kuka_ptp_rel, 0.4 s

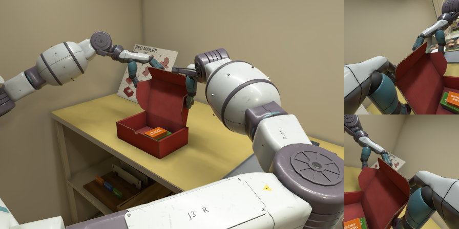R joints 128 29 -78 89 78 -44 26, 879 118 1035, 15 38 -91, 70 61 37, 63, tips 20 16 153, 30 100 155, 6 99 154. L joints 110 58 -51 84 104 -60 -16, 879 324 1034, 17 -36 -92, -74 56 -36, 62, tips 21 -17 153, 30 -99 155, 6 -99 155. Torso joints 273. Base. Camera 141 -510 1377, 66 64 -40, 70 -72 0

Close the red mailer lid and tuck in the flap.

R: PTP_REL {A1 -2.56, A2 3.55, A3 -0.18, A4 10.60, A5 -17.66, A6 5.58, A7 11.43}
R: GRIP(62.2)
R: SET_thumb({thumb_x 1.1, thumb_y 0.7, thumb_z -0.1})
L: PTP_REL {A1 -6.84, A2 6.49, A3 2.52, A4 10.70, A5 2.26, A6 12.41, A7 -3.68}
L: GRIP(62.0)
L: SET_thumb({thumb_x 0.5, thumb_y 0.2, thumb_z 1.0})
